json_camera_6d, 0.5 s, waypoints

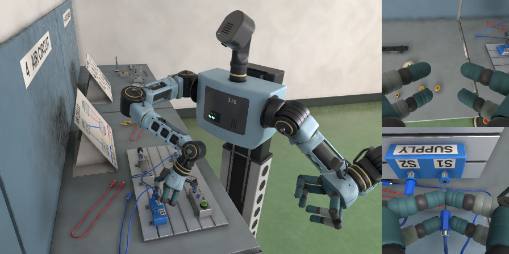R -112 254 966, -55 80 22, 29 44 -85, 0, tips 19 -6 107, 19 5 106, -19 11 108, -19 -12 108. L 253 193 655, -86 50 4, -22 -45 86, 30, tips 19 23 109, 19 -23 109, -19 -23 109, -19 23 109. Base. Camera 1586, 4 -89 -45
{"right": {"position": [-0.112, 0.254, 0.966], "rotation": [0.779, 0.406, 0.478, 0.293, 0.440, -0.849], "gripper": 0.000, "thumb": [0.019, -0.006, 0.107], "index": [0.019, 0.005, 0.106], "middle": [-0.019, 0.011, 0.108], "ring": [-0.019, -0.012, 0.108]}, "left": {"position": [0.253, 0.193, 0.655], "rotation": [-0.449, -0.738, -0.503, -0.224, -0.452, 0.863], "gripper": 0.030, "thumb": [0.019, 0.023, 0.109], "index": [0.019, -0.023, 0.109], "middle": [-0.019, -0.023, 0.109], "ring": [-0.019, 0.023, 0.109]}, "base": [0.000, 0.000, 0.000]}

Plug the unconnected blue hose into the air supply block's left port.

{"right": {"position": [-0.113, 0.270, 0.975], "rotation": [0.770, 0.412, 0.487, 0.292, 0.451, -0.843], "gripper": 0.000, "thumb": [0.019, 0.001, 0.101], "index": [0.019, -0.005, 0.098], "middle": [-0.019, -0.002, 0.098], "ring": [-0.019, 0.002, 0.097]}, "left": {"position": [0.254, 0.194, 0.655], "rotation": [-0.450, -0.738, -0.503, -0.224, -0.451, 0.864], "gripper": 0.030, "thumb": [0.019, 0.023, 0.109], "index": [0.019, -0.023, 0.109], "middle": [-0.019, -0.023, 0.109], "ring": [-0.019, 0.023, 0.109]}, "base": [0.000, 0.000, 0.000]}
